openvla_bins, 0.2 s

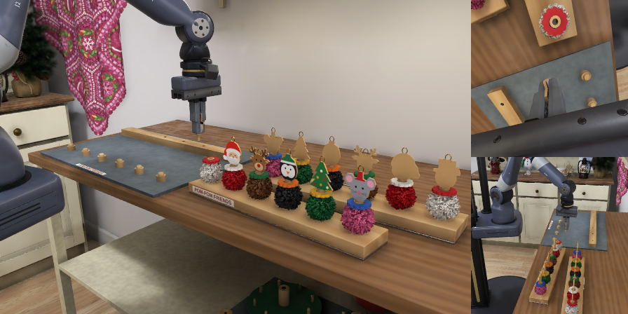R -87 -68 985, 1 96 30, -70 22 -67, 2. Base. Camera 348, -3 -96 -29

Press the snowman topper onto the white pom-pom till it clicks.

137 135 106 128 128 128 1 128 128 128
